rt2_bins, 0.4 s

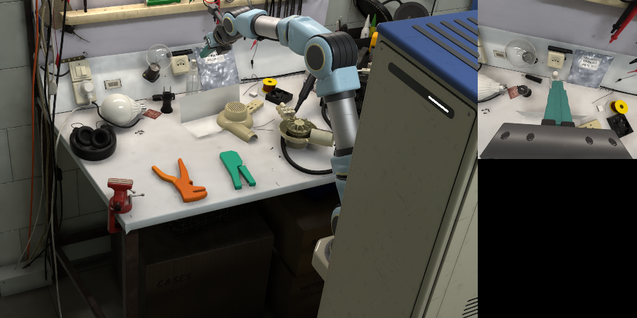R 250 -874 938, 8 -68 -73, -99 -12 0, 0. Camera 1053 853 1903, -40 -72 -57, -90 43 8

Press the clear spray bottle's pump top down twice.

0 137 97 120 128 128 128 254
